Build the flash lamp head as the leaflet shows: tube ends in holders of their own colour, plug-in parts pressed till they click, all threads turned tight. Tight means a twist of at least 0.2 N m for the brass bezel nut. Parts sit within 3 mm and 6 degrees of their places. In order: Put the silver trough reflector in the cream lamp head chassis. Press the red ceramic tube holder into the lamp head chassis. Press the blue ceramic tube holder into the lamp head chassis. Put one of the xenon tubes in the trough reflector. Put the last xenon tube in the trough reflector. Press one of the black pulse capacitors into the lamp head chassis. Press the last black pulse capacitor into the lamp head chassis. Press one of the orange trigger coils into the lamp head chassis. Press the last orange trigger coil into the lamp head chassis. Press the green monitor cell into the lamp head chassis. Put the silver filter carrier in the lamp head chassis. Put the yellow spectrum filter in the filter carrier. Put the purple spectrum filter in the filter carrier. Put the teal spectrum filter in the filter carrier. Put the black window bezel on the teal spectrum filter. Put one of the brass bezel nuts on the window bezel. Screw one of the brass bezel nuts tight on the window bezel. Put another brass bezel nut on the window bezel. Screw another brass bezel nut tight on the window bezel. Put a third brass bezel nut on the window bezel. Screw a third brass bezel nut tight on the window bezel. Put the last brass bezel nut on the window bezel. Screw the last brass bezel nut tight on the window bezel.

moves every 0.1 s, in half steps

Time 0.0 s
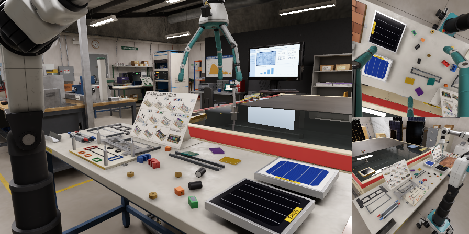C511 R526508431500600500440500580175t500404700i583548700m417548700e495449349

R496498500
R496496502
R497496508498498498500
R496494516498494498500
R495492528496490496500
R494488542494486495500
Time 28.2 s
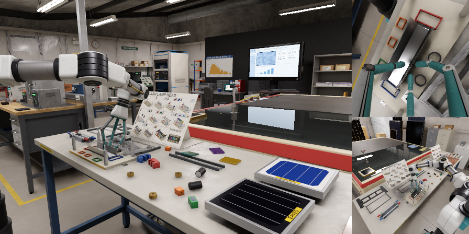C511 R419589522469593478566537566030t500479699i518510699m481511699e429499452

R550448503499512492500t500491501i508505500m492504500
R578436502499520488500t500491500i508505500
R603430494500528482500t500494500
R618426486500534478500
R624428470500538476500m499501500e497456472
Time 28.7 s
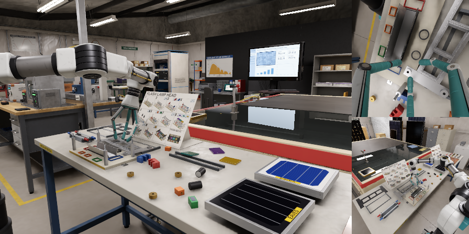C511 R438576522476596483579530553049t500469700i527515699m473515700e429493450

R625428458502542476500
R619432439502544476500
R612436425504546476500
R602444406506546477500
R593452391506548477500
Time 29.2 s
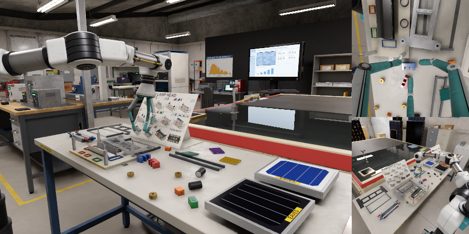C511 R462564509487599492595515527049t500469700i527515699m473516700e428486439

R578470377508546477500
R565488372508544479500e476498377
R546516380508538483500
R532540399505530486500
R519568430503520490500
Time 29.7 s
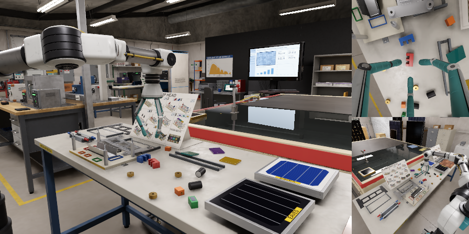C511 R474565488498600499600502502049t500469700i527515699m473516700e424486416

R509586455503512494500
R502584476
R499568490
R496542496500502500500
hold
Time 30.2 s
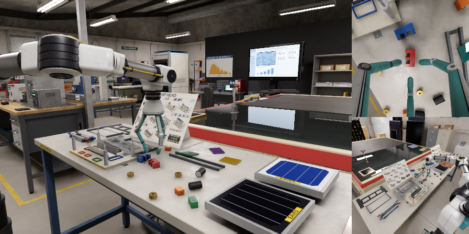C511 R476580482500600500600500496049t500469700i527515699m473516700e423492411

hold
hold
hold
R498504500
R498512500500500498500
R498528500
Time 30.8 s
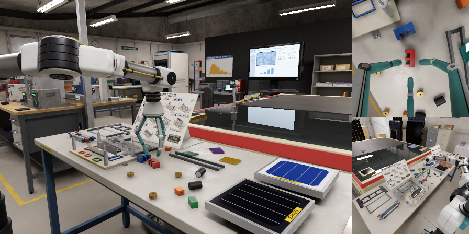C511 R476581482500600500600500496049t500469700i527515699m473516700e423493411

R496540502
R496548502
R496548502
R496540500
R496530500e503508506
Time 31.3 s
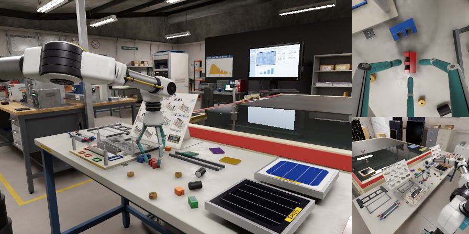C511 R476591482500600500600500496049t500469700i527515699m473516700e424496412

hold
hold
hold
Rt500503500i498499500m503498500
R498498500t500509500i493496500m507496500
Rt500503499i497498499m503498499
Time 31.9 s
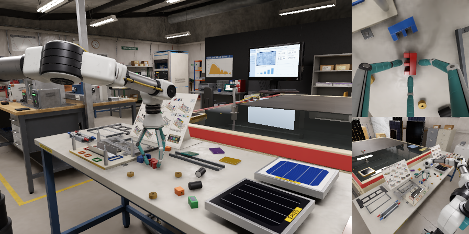C511 R476593482500600500600500496043t500472700i524514699m476514700e424496412

Rt500506498i492495498m507496498
Rt500504500i498499500m503498500
Rt500503501i498499501
Rt500498501i502501501m498501501
Rt500502499i495496499m503498499
Rt500503498i494495498m505497498
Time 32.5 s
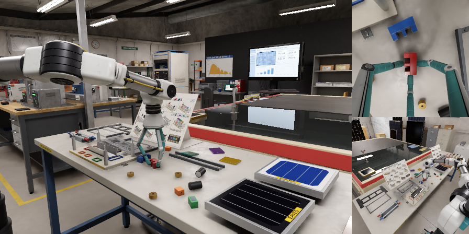C511 R476593482500600500600500496033t500476699i520512699m481511699e424496412

Rt500505499m506497499
Ri496497499m504498499
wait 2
R496488502i495497499
R496478502500504500500
R498468500500516500500
R500464500500532500500
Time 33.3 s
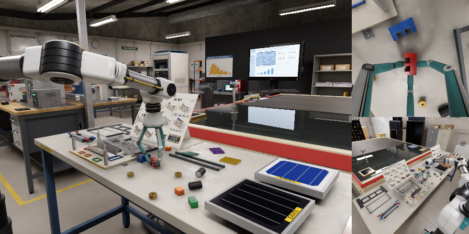C511 R476591482500600500600500493031t500477699i519512699m482510699e424495412

R500468500500550500500
R500476500500564500500
R502486500500572500500t500504499i494495498m504498499
R502492500500576500500t500505499m505497499
R502500500498576500500
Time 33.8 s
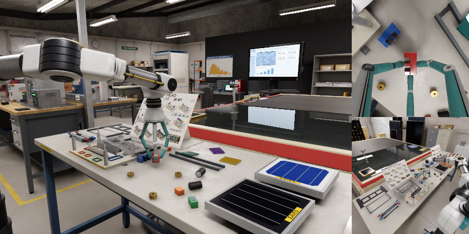C511 R477587481500600500589500454031t500477699i519512699m482510699e424494412

R502506500498574498500i494495498
R502516502498564498500e505500511
R500524502500554498500
R500526502500536500500
R498526502t500503499i495496498m503498499
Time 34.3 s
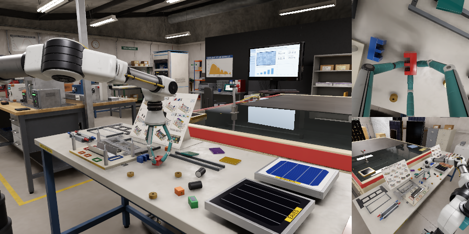C511 R478591482500600499561499421031t500477699i519511699m483510699e424494414

Rt500501500i498499500m501499500
Rt500499500i501500500m499500500
R496498500t500499500i501501500m499501500
Rt500498500i502501500m498501500
Rt500498500i502501500m498501500
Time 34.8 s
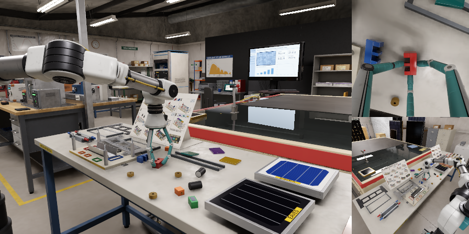C511 R478593482500600499559499419036t500475699i521513700m480511699e425495414

Rt500497500i503501500m498502500
Rt500499500m497502500
Rt500499500m497502500
hold
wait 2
R498488500
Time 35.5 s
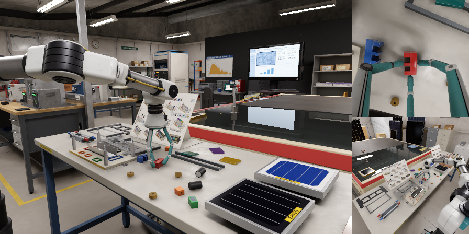C511 R478593482500600499559499419041t500473699i523513700m477514699e425495414

R498476502t500497500i503501500m497501500
R496458502500502498500t500492500i507504500m492504500
R496444502498502496500t500487500i512507500m488507500
R492432503497506490500t500484500i514508500m486508500
R489426507492512481500t500489500i510506500
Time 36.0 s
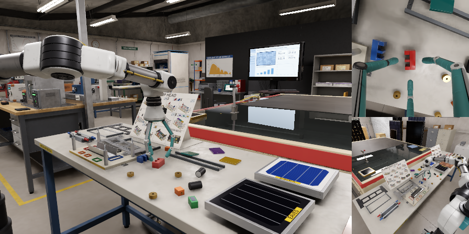C511 R478584482503600498557497418073t500457700i537521700m463521699e424492413

R485434513487522467500
R480446516484530454500
R478468518483534444500
R478486520484536436500
R480506520487538432500e511472551
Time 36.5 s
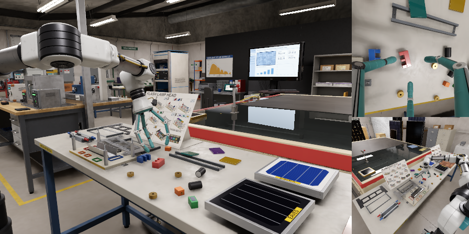C511 R477576483530594487537475411079t500454699i540523700m460523699e423485413

R482520518491538429500
R488536515493534431500
R493552511496530435500e524538579
R501560506499522450500e522554564
R508560503502514464500
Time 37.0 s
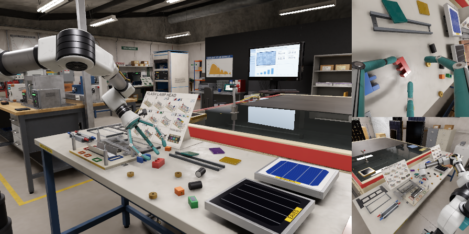C511 R478584485565571471500462407079t500454699i540523700m460523699e427486428

R510548497
R508534497t500503500i497499500m502499500
R504520496t500508500i493496500m507496500
Rt500502500i497498500m503499500
Rt500504499i494496499m506497499
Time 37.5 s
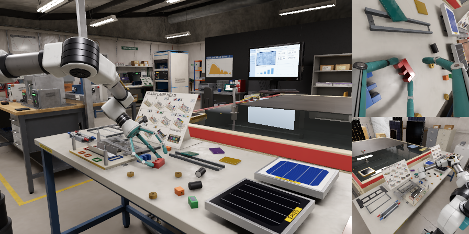C511 R480590485568567470496463407069t500459700i535520700m465520699e428492432

Rt500504500i497498500m503499500
Ri496498500m504498500
Rt500500501i499499500m501499500
Rt500502499i495497499m505496499
Ri496498499
Rt500505499i495497499m506496499
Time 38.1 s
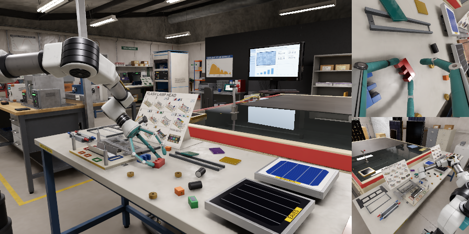C511 R480590484568567470496463407059t500462699i528516699m468519699e428492431

hold
hold
Rm504495500
hold
hold
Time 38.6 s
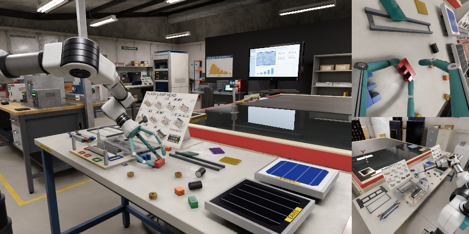C511 R480590484568567470496463407057t500463699i526515698m468520700e428492431

R502492498503500508500
R507488495508500521500
R515482491516502538500
R521482488525502553500
R530480485532502565500
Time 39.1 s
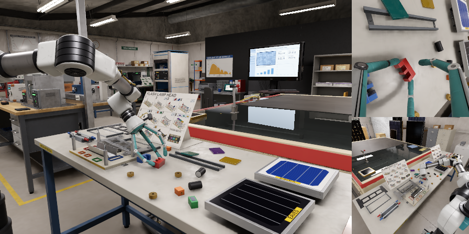C511 R481589484556579474501468405057t500463699i526515698m468520700e427491424

R536484483535500572500
R540488484537500576500m504494499
R540494484539500576500
R538498486537500572500
R533504487536500566500
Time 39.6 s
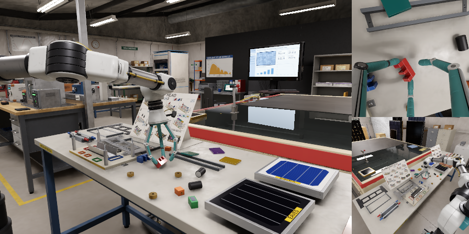C511 R485590481508600494509494401057t500463699i526515698m468519700e425496417

R525504492529500553500
R519506494522500538500
R510502497514500521500
R507502495507500511500
R507500495
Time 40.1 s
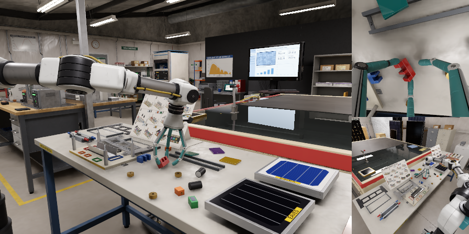C511 R488591481481598509509511401057t500463699i526515698m468519700e427504425

R509502495
R509502495
R509504495t500503500m503496499
Rt500501500m501499500
Rt500499500m499500500
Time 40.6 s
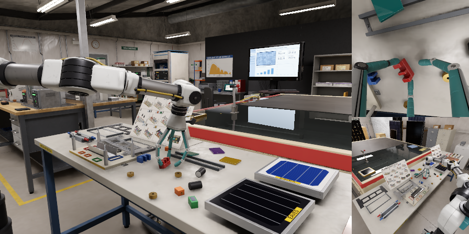C511 R491592480480598509509511401057t500462699i526515698m468519700e428505428

Rt500499500i501501500m499501500
Rt500498500i502501500m498501500
Rt500497500i503502500m498501500
Rt500496500i504502500m496502500
Rt500498500i507504501m498501500
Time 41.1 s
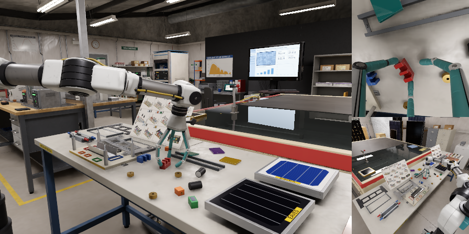C511 R491592480480598509509511401064t500459699i529516698m465521700e428505428

Ri507504501
Rm500499500
R496496500500500498500t500498500i505503500m498500500
R494496499497500494500t500496500i505503500m496501500
R492494501493500487500
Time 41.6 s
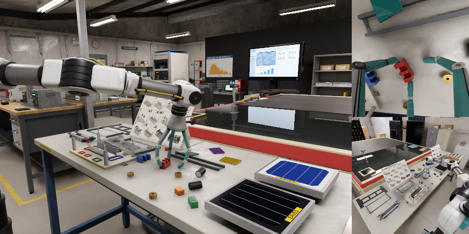C511 R491592480481598509509511401074t500456699i538522699m462522700e428505427

R490494503490498479500
R487492505487498473500
R487492505489498473500
R488492503490498477500
R492494503
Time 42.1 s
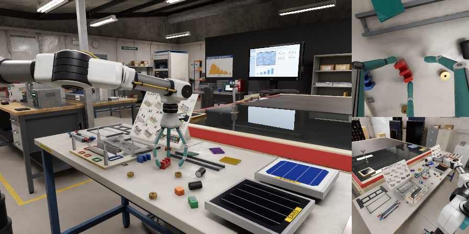C511 R490592480497600501511502401079t500454699i540523699m460523700e426500420

hold
R496496502498500498500
hold
hold
hold
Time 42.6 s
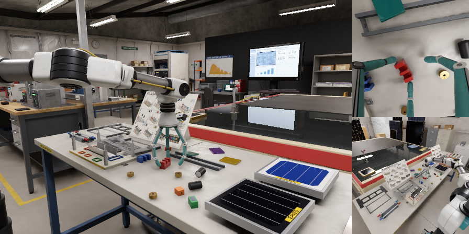C511 R490591480500600500511500401079t500454699i540523699m460523700e426499419

hold
R500498498500502500500
R502498498
R502498498
R500498498500502500500
hold
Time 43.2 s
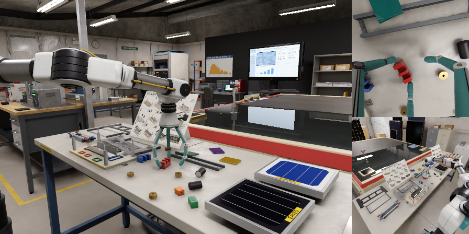C511 R491592480500600500510500400079t500454699i540523699m460523700e426499420

hold
hold
Rt500505500i495497500m505497500
Rt500511500i490495500m510495500
Rt500504500i494497500m506497499
Rt500501500i499500500m501500500
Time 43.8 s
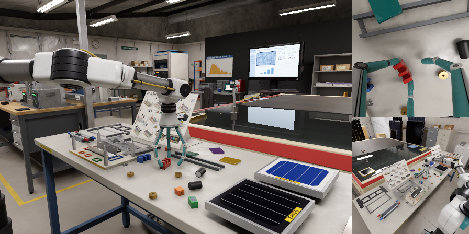C511 R491592479500600500510500400064t500461699i532519699m467520699e426500420

Rt500499500i498499500m500499500
Rt500507499i493495499m508495499
Rt500514498i484490497m516490497
Rt500519496i480488494m522487494
Ri485491496m519485495
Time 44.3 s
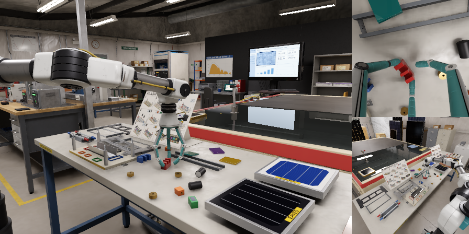C511 R491592479500600500510500400045t500465698i515508695m473523699e426500420

Rt500515498i494497499m514482496
Rt500510499i504503503m507482498
Rt500508499i508505503m503484498
Rt500506500i509505503m502487499
Rt500505500i508504502m502490499
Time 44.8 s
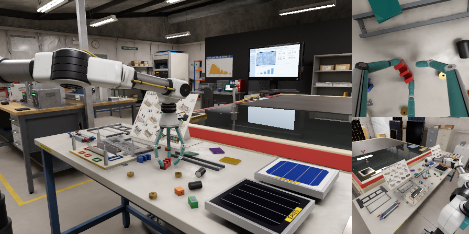C511 R491592479500600500510500400051t500464700i520512698m469521700e426500420

R496494502t500507499i504502501m505490499
R496482502t500512497i495497498m513485496
R496468502t500518496i486492496m521481494
R496456500t500518496i486492495m523480493
R496454500i491495497m522479493
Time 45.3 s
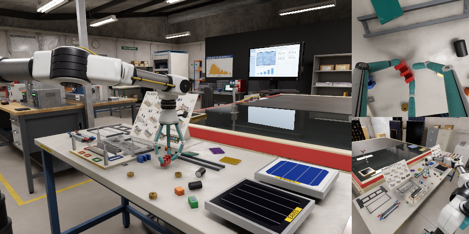C511 R491588479500600500510500400041t500465699i510505694m472522700e426498419

R498464500m518477493
Rt500518496m516476493
R498488502
hold
R496494502m516475493
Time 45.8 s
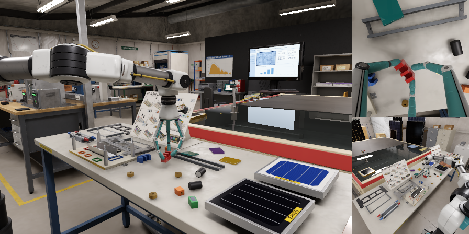C511 R491584480500600500510500400040t500465699i508504693m473522700e426497419

hold
Rm515474493 B504499500
B515494500
B529487500
B541481500
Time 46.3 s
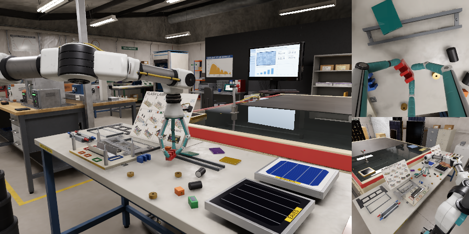C511 R499583482500600500510500400040t500465699i508504693m471521700e432497421

B547478500
B545479499
Rm515474493 B535484499
B521491500
hold
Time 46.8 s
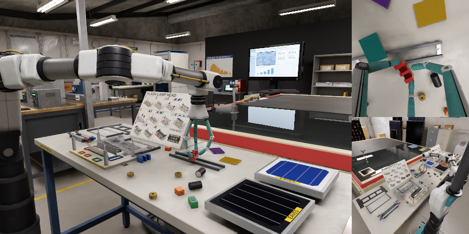C511 R520585485499600500509500400041t500465699i508504693m470520700e453497424

hold
hold
hold
hold
hold
